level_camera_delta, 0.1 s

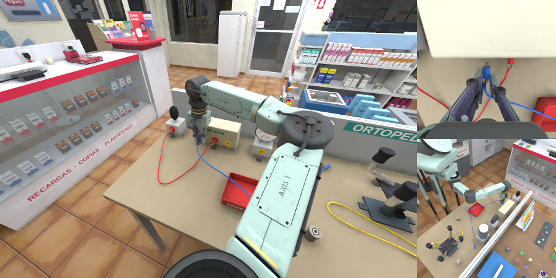R -37 445 520, 0 100 -1, 93 -1 -38, 12. Base. Camera 517, 0 64 76, 100 0 0

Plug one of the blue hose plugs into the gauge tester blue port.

R491509512501499500488 B500500500
